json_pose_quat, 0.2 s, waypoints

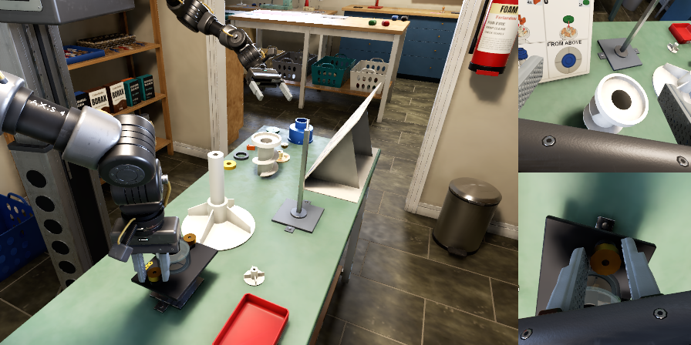R 395 -444 845, 0 0 -100, -98 -21 0, 33. L 550 246 985, 53 -74 -41, -76 -63 17, 110. Base. Camera 649 -891 1356, -11 86 -51, 99 14 2
{"right": {"position": [0.395, -0.444, 0.845], "rotation": [0.002, 0.779, -0.627, 0.001], "gripper": 0.033}, "left": {"position": [0.550, 0.246, 0.985], "rotation": [0.292, 0.780, -0.315, 0.456], "gripper": 0.110}, "base": [0.000, 0.000, 0.000]}

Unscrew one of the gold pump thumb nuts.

{"right": {"position": [0.391, -0.443, 0.845], "rotation": [0.002, 0.418, -0.909, 0.000]}, "left": {"position": [0.549, 0.247, 0.984]}}
